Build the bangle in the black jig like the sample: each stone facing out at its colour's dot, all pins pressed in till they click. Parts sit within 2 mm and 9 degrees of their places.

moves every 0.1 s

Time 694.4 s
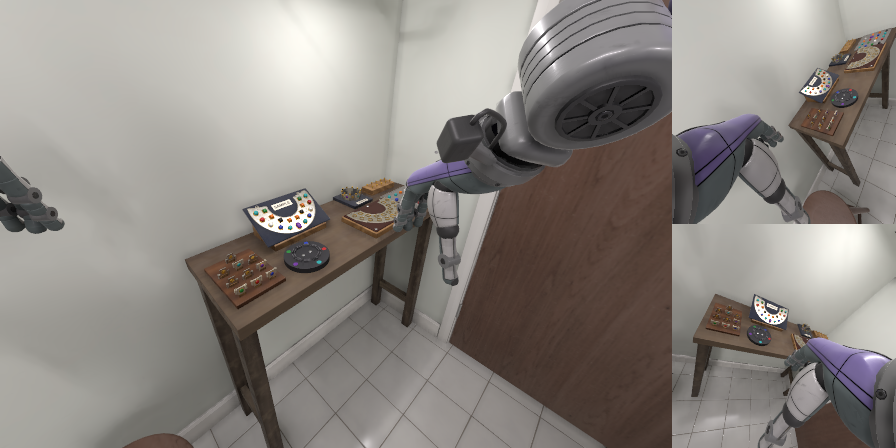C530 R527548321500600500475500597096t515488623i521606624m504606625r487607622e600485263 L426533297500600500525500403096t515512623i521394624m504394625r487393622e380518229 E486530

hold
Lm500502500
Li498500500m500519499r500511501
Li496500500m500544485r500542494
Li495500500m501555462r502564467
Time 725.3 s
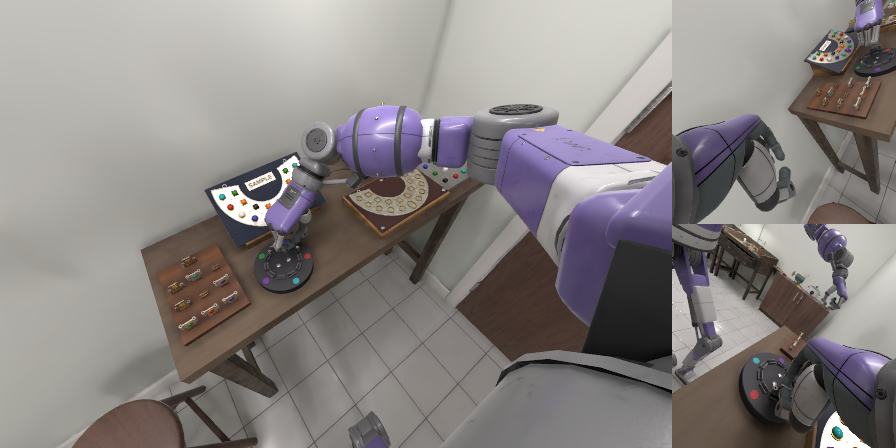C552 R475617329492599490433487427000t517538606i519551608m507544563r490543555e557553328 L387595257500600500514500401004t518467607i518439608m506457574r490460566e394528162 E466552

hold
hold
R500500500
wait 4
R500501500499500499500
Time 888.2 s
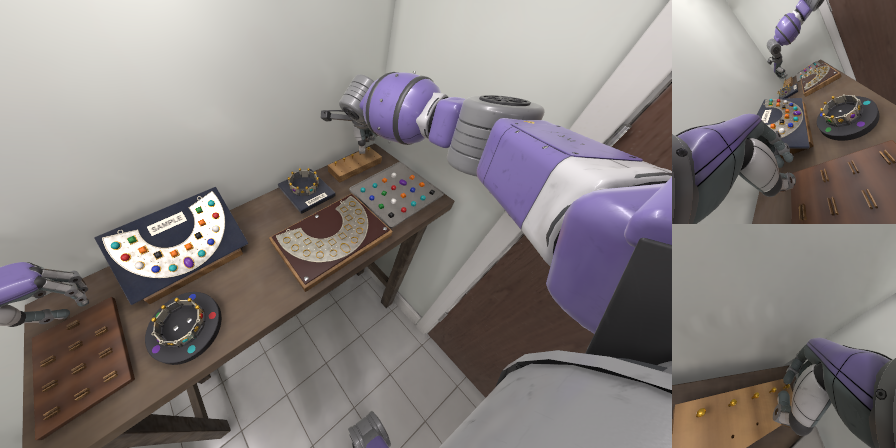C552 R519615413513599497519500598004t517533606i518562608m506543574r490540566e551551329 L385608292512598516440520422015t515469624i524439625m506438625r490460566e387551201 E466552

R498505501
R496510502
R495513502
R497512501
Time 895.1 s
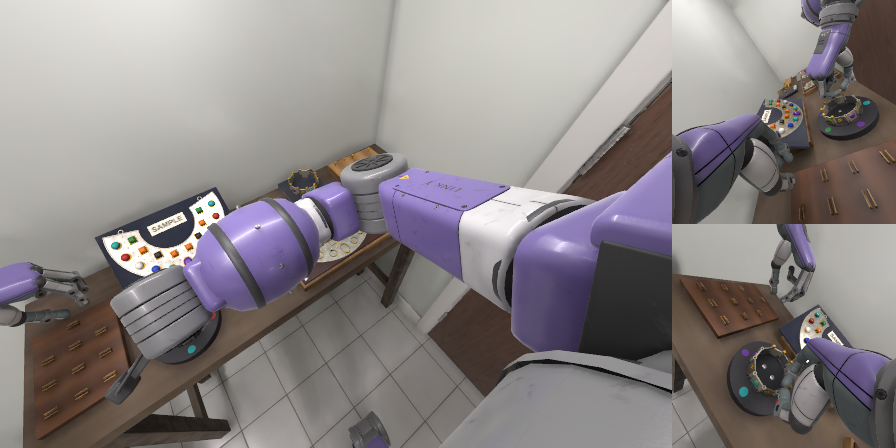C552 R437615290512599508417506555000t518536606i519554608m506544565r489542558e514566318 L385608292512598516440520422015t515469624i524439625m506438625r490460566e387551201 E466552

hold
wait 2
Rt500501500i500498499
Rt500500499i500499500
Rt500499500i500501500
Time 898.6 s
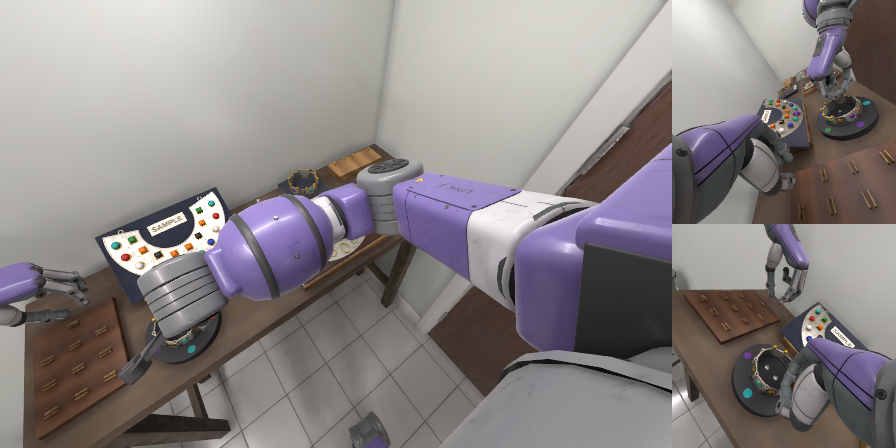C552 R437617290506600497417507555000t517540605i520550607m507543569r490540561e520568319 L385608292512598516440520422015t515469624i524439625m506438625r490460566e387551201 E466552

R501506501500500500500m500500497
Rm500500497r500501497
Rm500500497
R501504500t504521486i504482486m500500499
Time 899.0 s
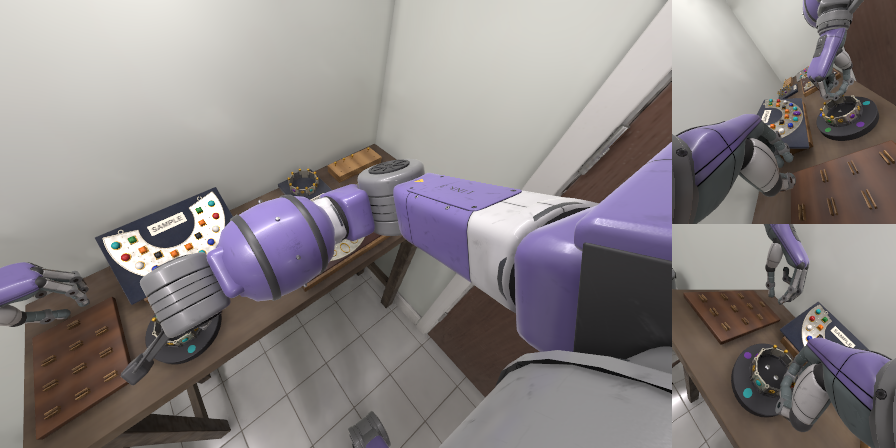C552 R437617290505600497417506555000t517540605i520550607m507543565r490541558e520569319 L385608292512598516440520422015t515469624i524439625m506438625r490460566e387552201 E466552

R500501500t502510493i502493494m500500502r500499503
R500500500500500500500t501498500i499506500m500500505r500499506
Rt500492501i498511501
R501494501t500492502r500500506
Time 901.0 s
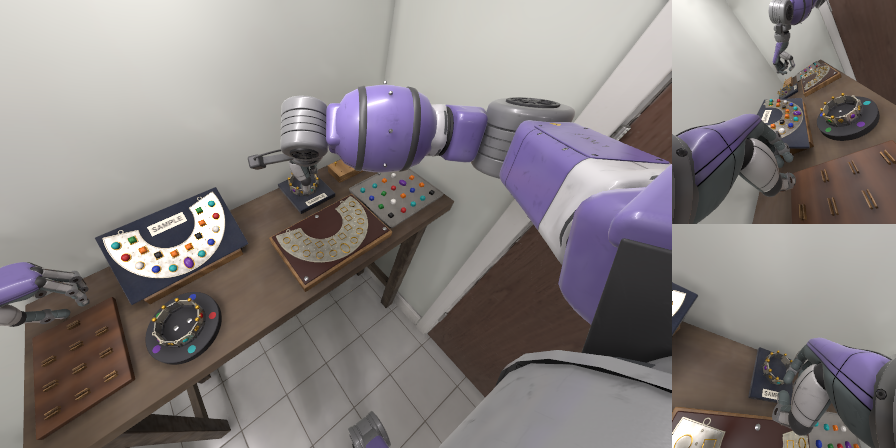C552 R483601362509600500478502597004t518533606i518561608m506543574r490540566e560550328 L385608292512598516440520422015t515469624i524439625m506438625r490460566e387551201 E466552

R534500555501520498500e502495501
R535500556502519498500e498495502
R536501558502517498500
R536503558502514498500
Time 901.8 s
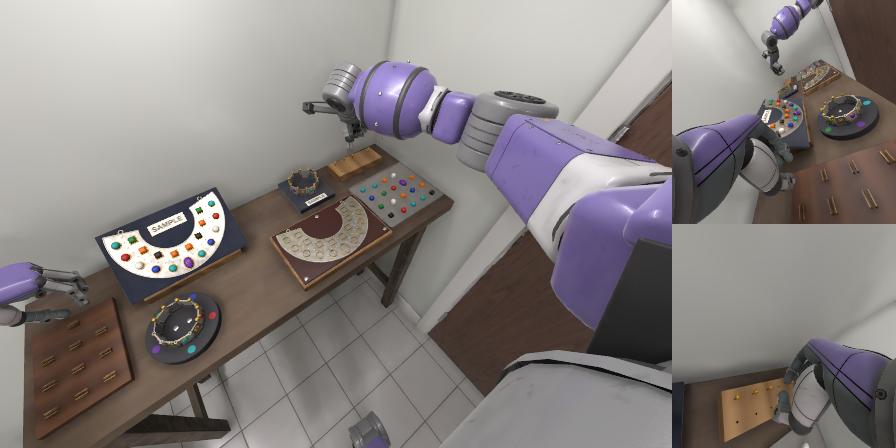C552 R511608406513599496518501598004t518533606i518561608m506543574r490540566e553550329 L385608292512598516440520422015t515469624i524439625m506438625r490460566e387551201 E466552

R507525512
R501515503
hold
hold
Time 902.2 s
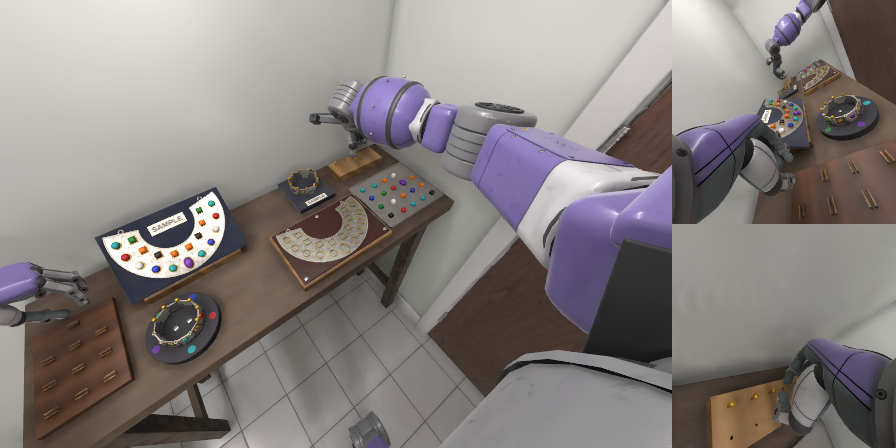C552 R513615409514599497519501598004t518533606i518561608m506543574r490540566e550553329 L385608292512598516440520422015t515469624i524439625m506438625r490460566e387551201 E466552

hold
hold
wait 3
R498505501
R496510502
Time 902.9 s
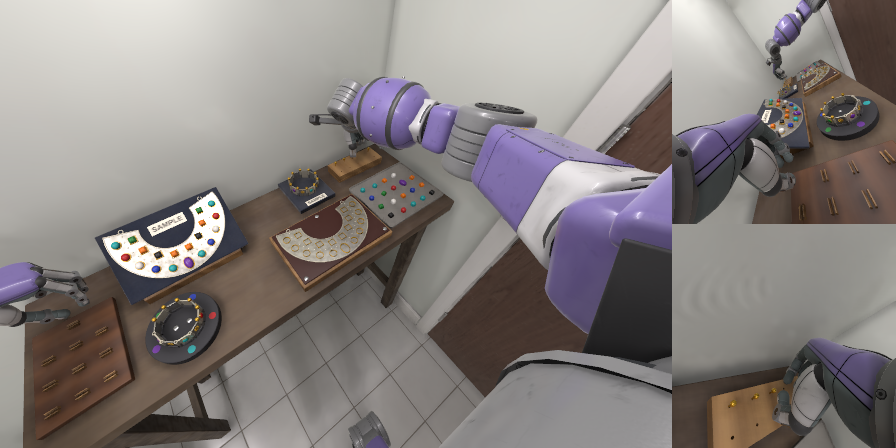C552 R513616409514599497519500598004t518533606i518561608m506543574r490540566e550553329 L385608292512598516440520422015t515469624i524439625m506438625r490460566e387551201 E466552

R497514502
R499512501
R500508500
R500503500501501500500
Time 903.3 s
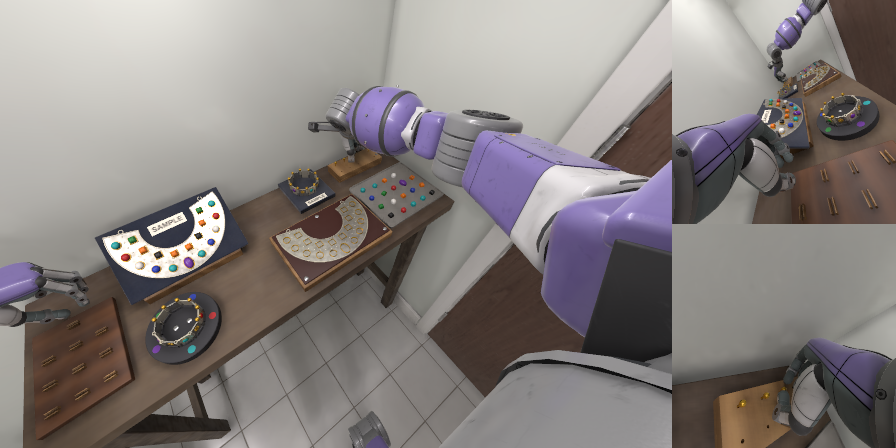C552 R512620409514599497519500598004t518533606i518561608m506543574r490540566e547555328 L385608292512598516440520422015t515469624i524439625m506438625r490460566e387551201 E466552

Re500497501
R499500500500500500500
hold
hold
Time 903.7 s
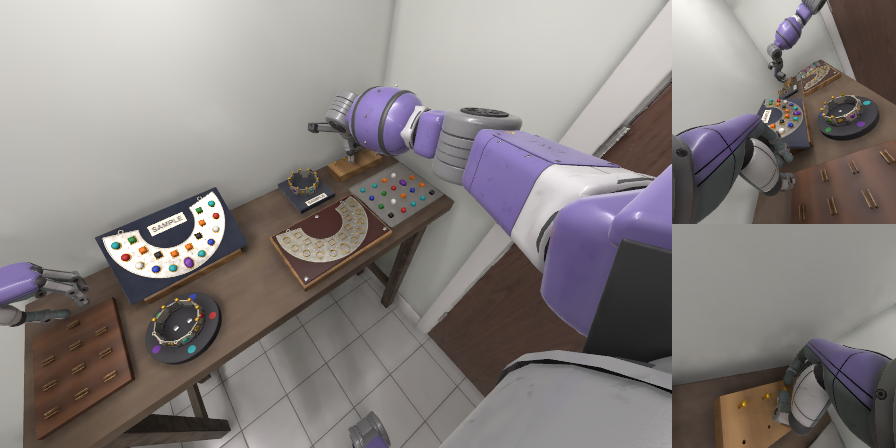C552 R512621409514599497519500598004t518533606i518561608m506543574r490540566e546554329 L385608292512598516440520422015t515469624i524439625m506438625r490460566e387551201 E466552

Rt500502500i500497500
Rt500505500i501495500
hold
Ri501495500
R501500500t500497500i500495500
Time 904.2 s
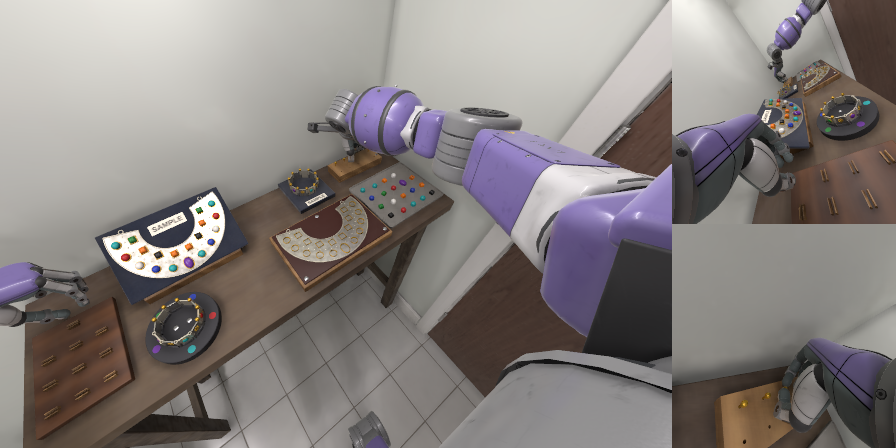C552 R511621409514599497519500598000t518536606i519556608m506543574r490540566e546554329 L385608292512598516440520422015t515469624i524439625m506438625r490460566e387551201 E466552

Ri500495500
Rt500500499i500499499
Rt500504498i500499498m500500498r500500497
Rm500500497
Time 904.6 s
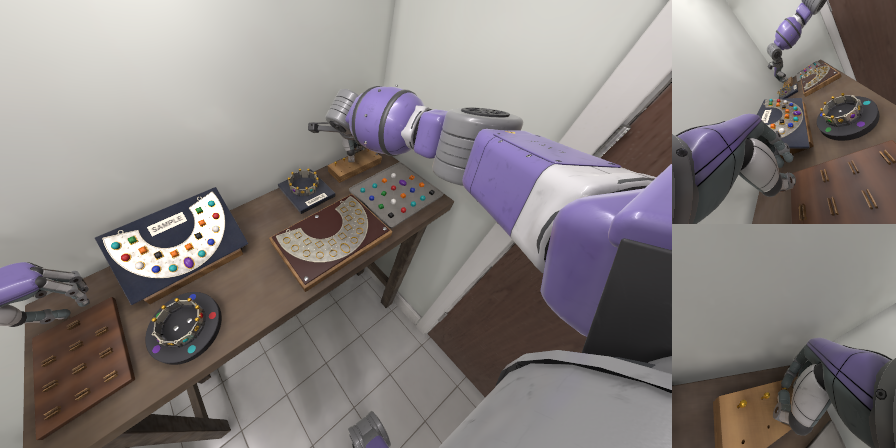C552 R512621409514599497519500598000t518535606i519554608m506543574r490540566e547554329 L385608292512598516440520422015t515469624i524439625m506438625r490460566e387551201 E466552

R500496500t500504499i500498499m500500497r500500497
R500491500m500500497r500500497
R500485500m500500497r500500497
R500483500i501497499m500500497r500500497
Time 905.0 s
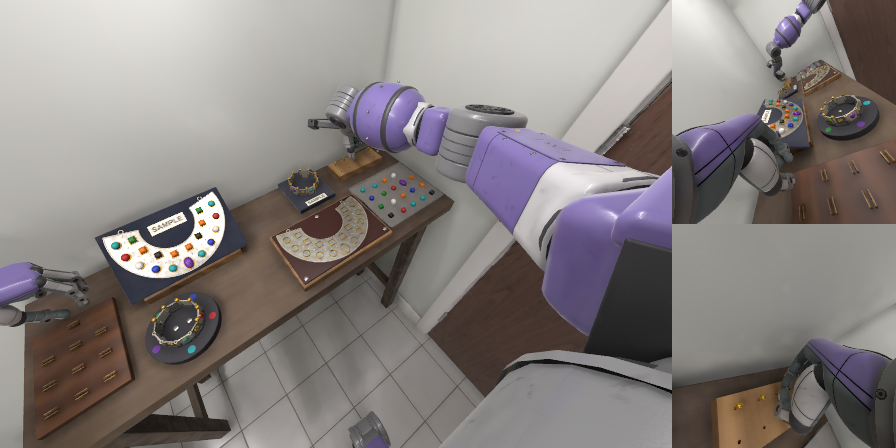C552 R512617409514599498519500598000t517536606i519554608m506543570r490540561e548553329 L385608292512598516440520422015t515469624i524439625m506438625r490460566e387551201 E466552

R498479498m500500497r500501497
R495476494t501503499m500500497
R486471482500499500500m500501498
R476471468500497500500
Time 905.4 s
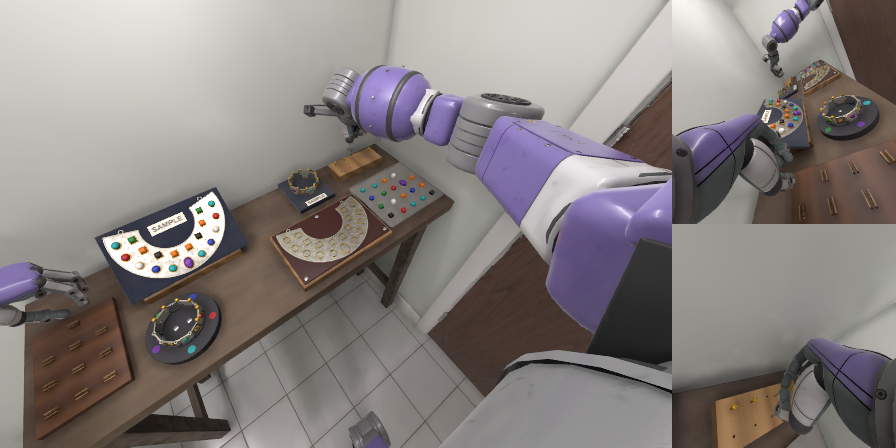C552 R509608406514599498519500598000t518537606i520554608m506543566r490541559e551550330 L385608292512598516440520422015t515469624i524439625m506438625r490460566e387551201 E466552

R467477455500493500500e514493500
R463487448499491500500e508497500
R460495445499488500500e502501499
R460499445499486500500e497505499
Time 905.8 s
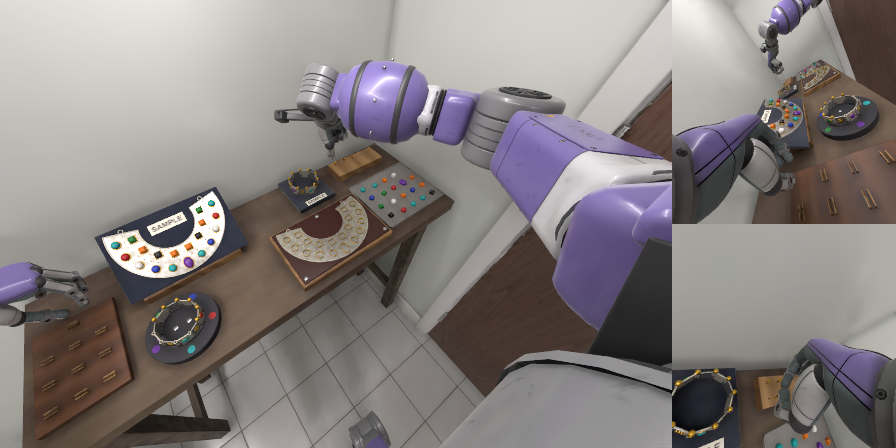C552 R495601387514599500507499600000t518537606i520554608m506544566r490541559e556549329 L385608292512598516440520422015t515469624i524439625m506438625r490460566e387551201 E466552

R459500445499484500500e494505499
R461501446499483500500e490506500
R461501448499482500500e487506500
R462502448499481500500e485507500
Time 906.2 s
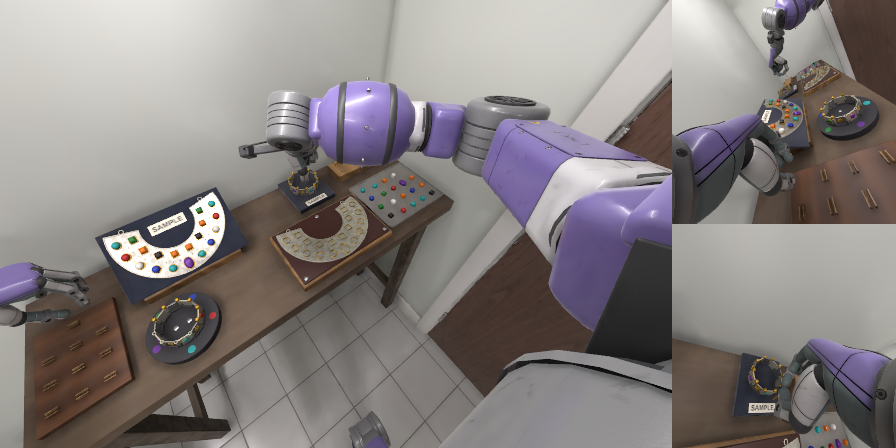C552 R479601365513599503484499599000t518537606i520554608m506544566r490541559e552551329 L385609293512598516440520422015t515469624i524439625m506438625r490460566e387552201 E466552

R461500448499480500500e481506500
R462500447500480500500e479506500
R463500449500480500500e476506500
R463501449499480500500e473506499
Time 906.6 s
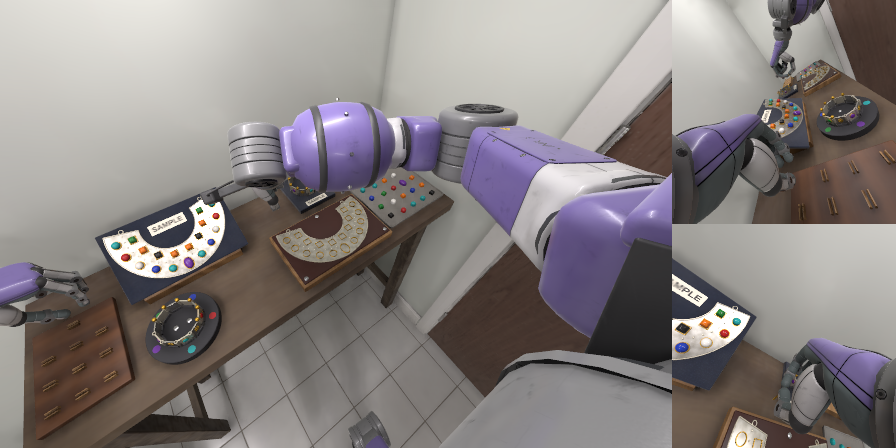C552 R464601344512599507457499590000t518537606i520554608m506544566r490541559e544554329 L385608292512598516440520422015t515469624i524439625m506438625r490460566e387551201 E466552

R462500448499480500500e469506497
R462500447500481500500e466506495
R462500447500482500500e463506493
R462500448499483500500e461505491
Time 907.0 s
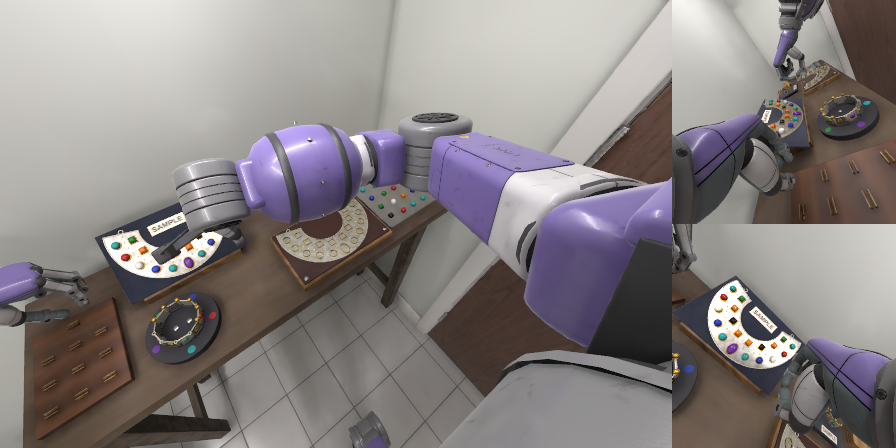C552 R448601322511599510434500575000t518537606i520554608m506544566r490541559e530556327 L385608292512598516440520422015t515469624i524439625m506438625r490460566e387551201 E466552

R461500447499484500500e458505488
R461501447500486500500e455505484
R459504445500488500500e452506479
R461507447500491501500i500496498m500500499r500501499e454507475
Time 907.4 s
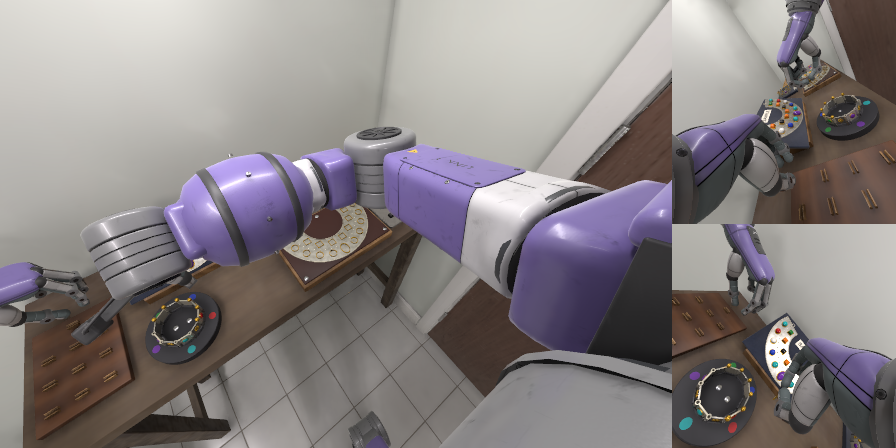C552 R432602300509599512420500560000t518537606i520554608m506544566r490541559e511558321 L385608292512598516440520422015t515469624i524439625m506438625r490460566e387551201 E466552

R466516453500494501500e461510473
R473522463500497501500
R484521479
R494515491500499500500
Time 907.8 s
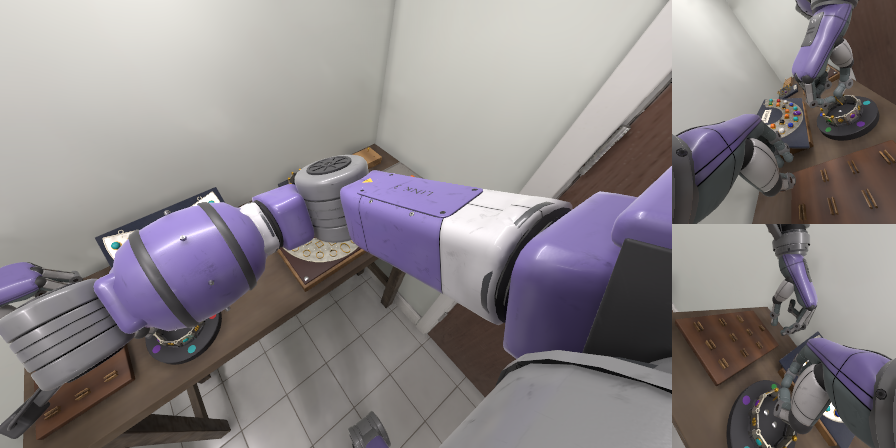C552 R421609285508599512417500556000t518537606i519553608m506544565r490542558e499562311 L385608292512598516440520422015t515469624i524439625m506438625r490460566e387551201 E466552

R499508499
R500503500
hold
hold
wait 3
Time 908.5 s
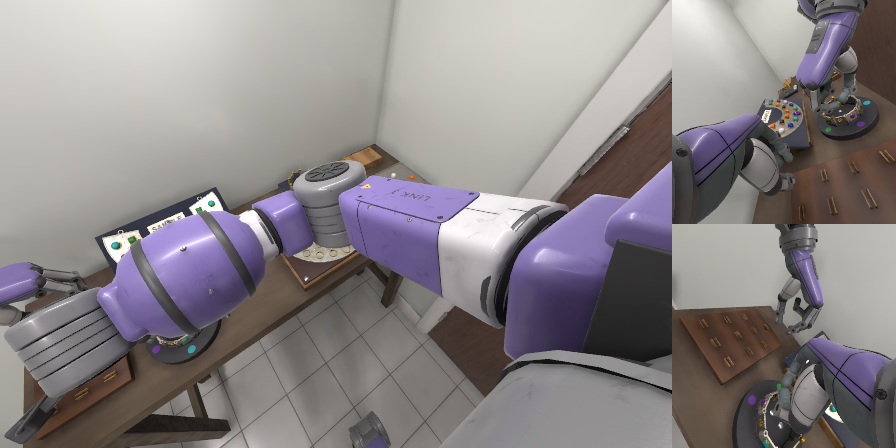C552 R420611285508599512417500555000t518537606i519553608m506544565r490542558e499563310 L385608292512598516440520422015t515469624i524439625m506438625r490460566e387551201 E466552

R500500500502500506500
R501500500505500512500
R502500499507500516500
R501499499508501517500
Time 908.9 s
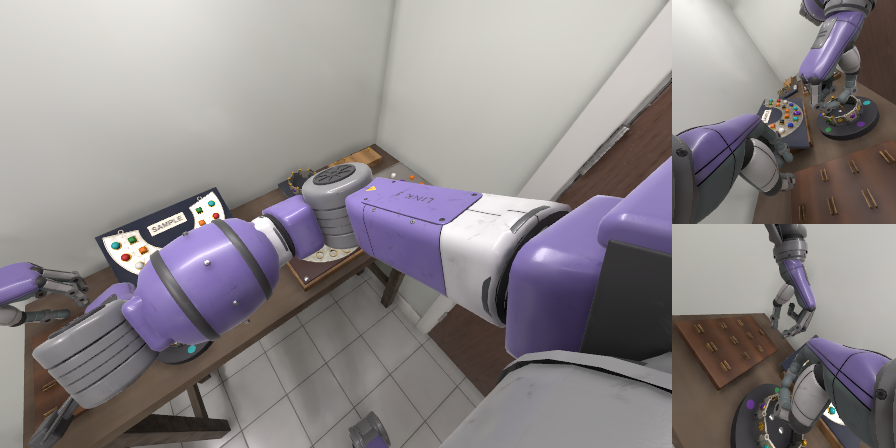C552 R420611285494598518418485555000t518537606i519553608m506544565r490542558e502566311 L385608292512598516440520422015t515469624i524439625m506438625r490460566e387551201 E466552

R500499498507500515500
R501500499505500512500e507504502
R501500499503500507500
hold
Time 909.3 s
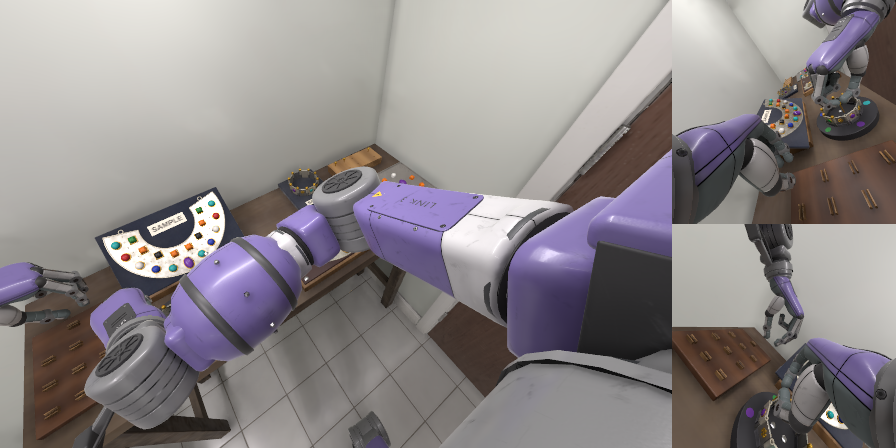C552 R420610285478594525422467553000t518537606i519553608m506544565r490542558e505568312 L385608292512598516440520422015t515469624i524439625m506438625r490460566e387551201 E466552

hold
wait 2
R500501501
R499503501
R500505500
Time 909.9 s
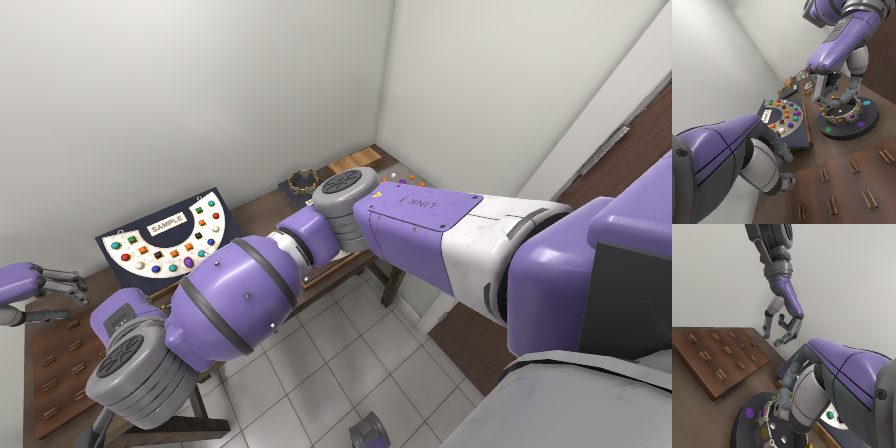C552 R419611285478594525422467553000t518537606i519553608m506544565r490542558e505568312 L385608292512598516440520422015t515469624i524439625m506438625r490460566e387551201 E466552

R500506500
R500506500
R500506500
R500506499
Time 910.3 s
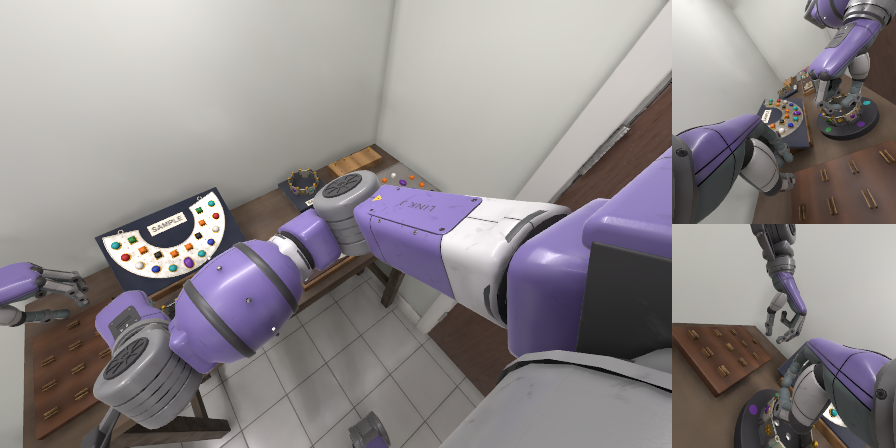C552 R419613285478594525422467553000t518537606i519553608m506544565r490542558e505569311 L385608292512598516440520422015t515469624i524439625m506438625r490460566e387551201 E466552

R500506500
R501507500
R501506500
R500500500
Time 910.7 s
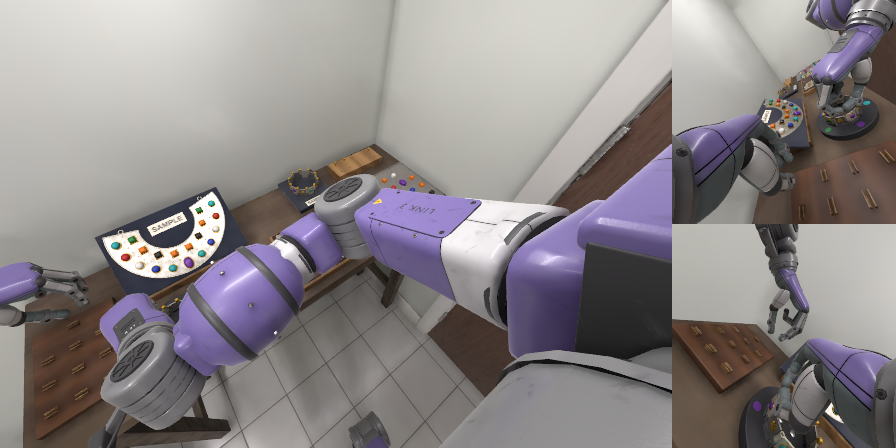C552 R420615285478594525422467553000t518537606i519553608m506544565r490542558e506570310 L385608292512598516440520422015t515469624i524439625m506438625r490460566e387551201 E466552

hold
hold
hold
hold
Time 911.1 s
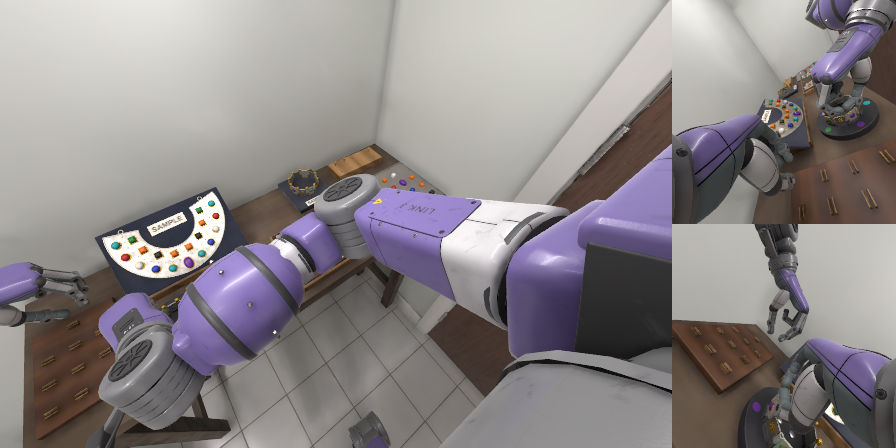C552 R419615285478594525422467553000t518537606i519553608m506544565r490542558e506570310 L385608292512598516440520422015t515469624i524439625m506438625r490460566e387551201 E466552

hold
Rt500503499
Rt500501500i500498499
Rt500499500i500501500
hold
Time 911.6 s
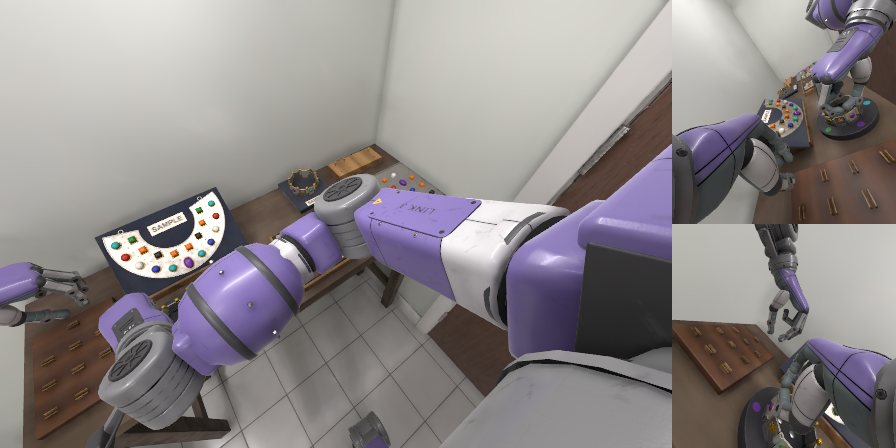C552 R419615285478594525422467553000t518536606i519554608m506544565r490542558e506570310 L385608292512598516440520422015t515469624i524439625m506438625r490460566e387551201 E466552

Rt500498500i500502500
Rt500498500i499502500
Rt500497500i499503500
Rt500498500i499505500m500500502r500499502
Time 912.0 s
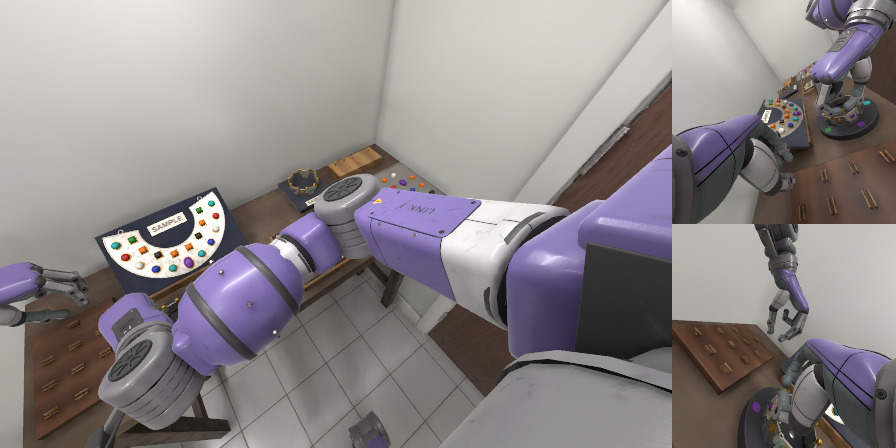C552 R419615285478594525422467553002t518533606i518556608m506544565r490542558e506570310 L385608292512598516440520422015t515469624i524439625m506438625r490460566e387551201 E466552

Rt500501500r500499505
R500499500497500496500m500498504r500499505
R500498501492500491500t500501500m500498505r500499505
R499497501488500488500r500499504
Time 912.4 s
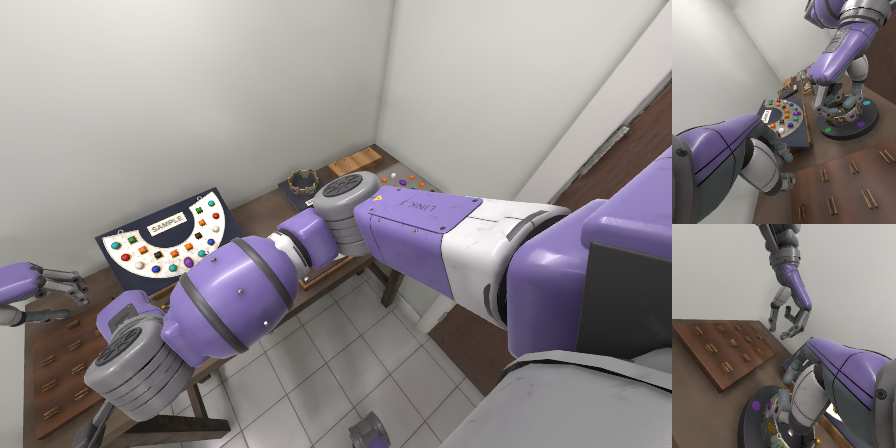C552 R420614285485597519420477555002t518534606i518560608m506542570r490541564e505569311 L385608292512598516440520422015t515469624i524439625m506438625r490460566e387551201 E466552

R500497501486500487500
R499497501485500487500m500500502e495490503
R499497501485500487500
R499497501489500490500m500501502
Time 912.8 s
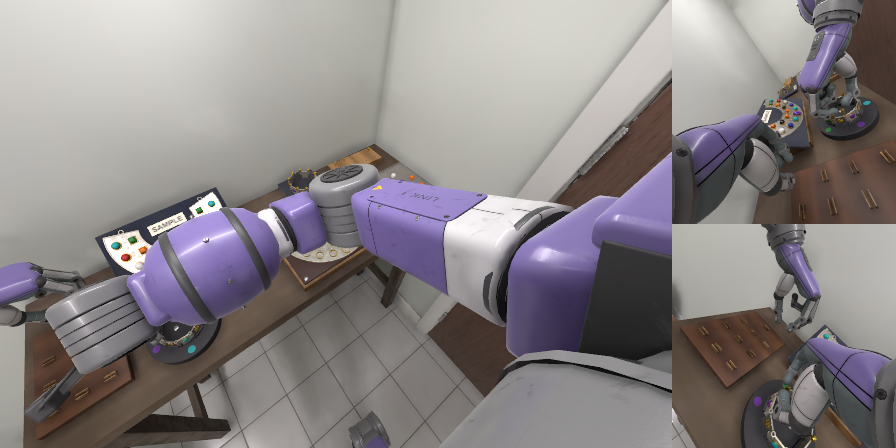C552 R420613284503600499418504557002t518534606i518560608m506542572r490540566e503566312 L385608292512598516440520422015t515469624i524439625m506438625r490460566e387551201 E466552

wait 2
Rm500501501
Ri500499500
Rt500504500i501495500
hold
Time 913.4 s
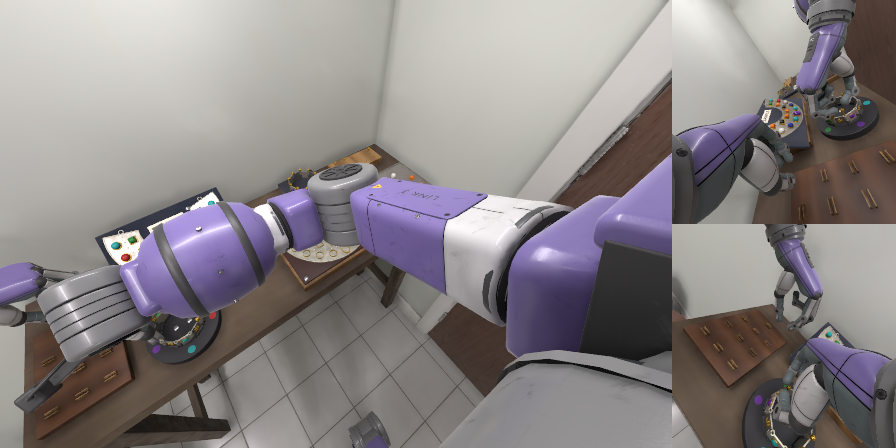C552 R420613284506600497418507557001t518535606i518559608m506543574r490540566e503565312 L385608292512598516440520422015t515469624i524439625m506438625r490460566e387552201 E466552

Ri501495500
Rt500502500i501495499
Ri500495499
Rt500502500
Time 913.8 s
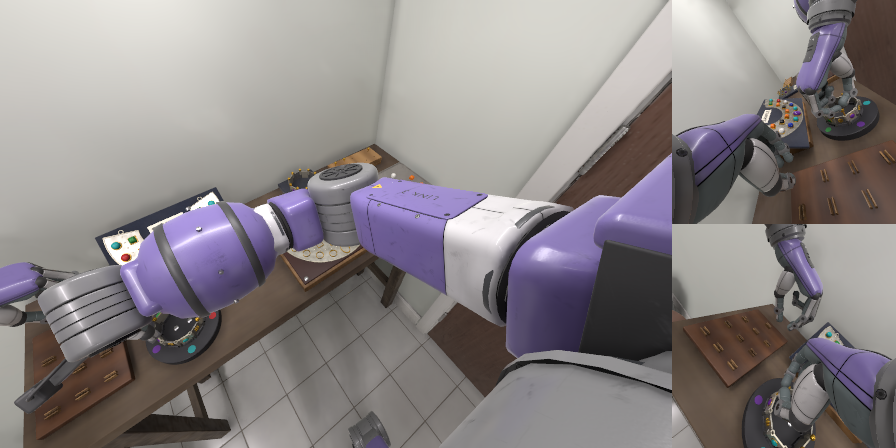C552 R420613284506600497418506557000t518538606i519552608m506543574r490540566e503565312 L385608292512598516440520422015t515469624i524439625m506438625r490460566e387552201 E466552

R500501500t500503500
R500503500499501499500t500504500i500499500
R500506500t500500499
R501509499t500502498i501497498m500500498r500500499
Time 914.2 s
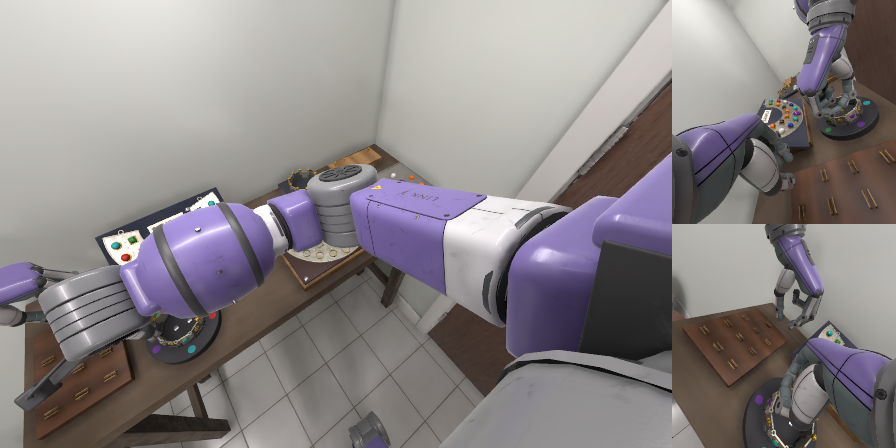C552 R420614284506600496419507558000t518540607i519552608m507543574r490540566e503566312 L385608293512598516440520422015t515469624i524439625m506438625r490460566e387552201 E466552

R502512499t502511493i503488493m500500497r500500497
R502512500t503520487i504482487m500500497
R501511501t504523484i505480484m500500497r500500497
Ri505480484m500500497r500500497
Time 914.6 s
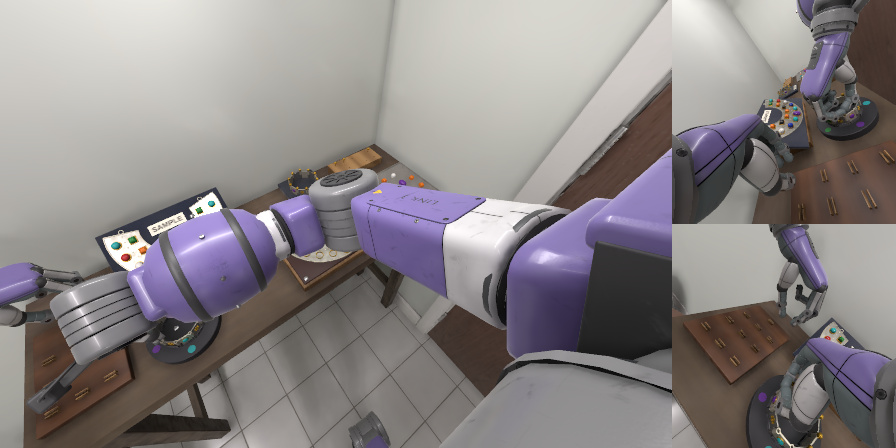C552 R420617284506600496419507558000t517540605i520550606m507543571r490540563e503567311 L385608293512598516440520422015t515469624i524439625m506438625r490460566e387552201 E466552

R501506500m500500497
Rm500500497r500500497
hold
R501504500t503520487i504483487
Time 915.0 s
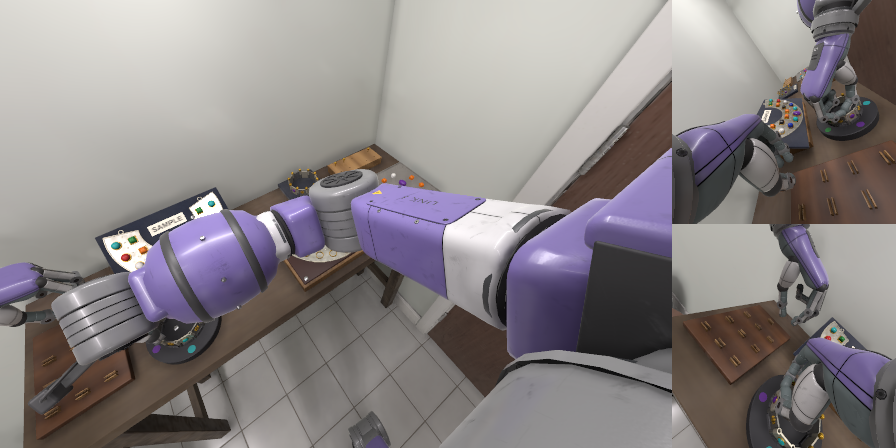C552 R420617284506600496419507558000t517540605i520550606m507543567r490540559e503567311 L385608293512598516440520422015t515469624i524439625m506438625r490460566e387552201 E466552

R500501500t502509494i502494495m500500502r500500503
R500500500t500497500i499507500m500501504r500499506
Rt500493501i498511501m500500504
R501494501r500500504
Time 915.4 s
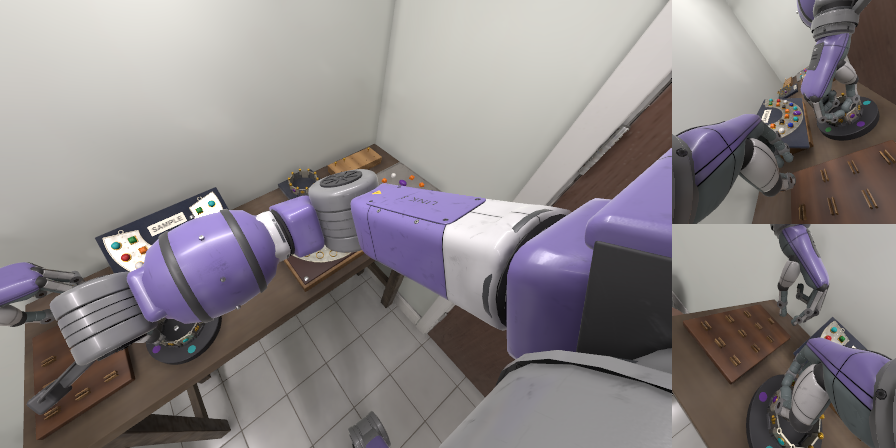C552 R421617284506600496419508558000t517538605i519555606m507544570r490539564e503567311 L385608292512598516440520422015t515469624i524439625m506438625r490460566e387552201 E466552

R502484503m499500502
R508472512500501501500m499500502e506485514
R519465524500502500500m500500502
R530468538501504500500m500500502
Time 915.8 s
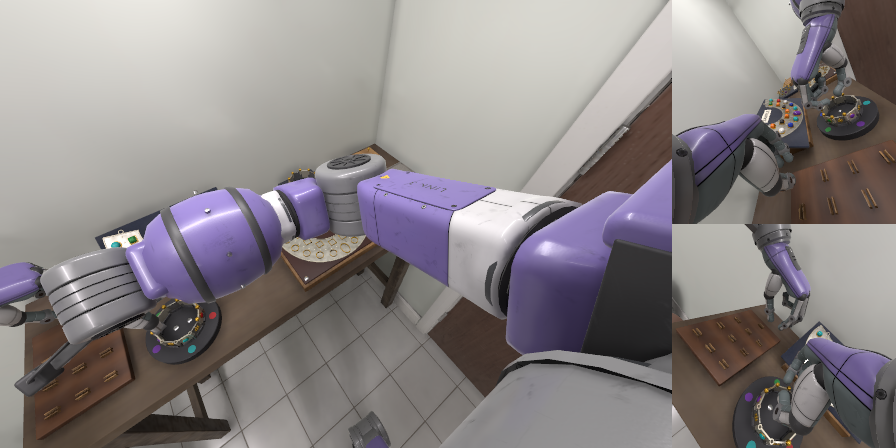C552 R424607288506600496419507559004t517533606i518561608m506543572r490540566e506562316 L385608292512598516440520422015t515469624i524439625m506438625r490460566e387551201 E466552

R538478548501507499500m500500502
R542490553501509499500e548490523
R544496555501511499500e551490520
R544499554502513499500e549491515
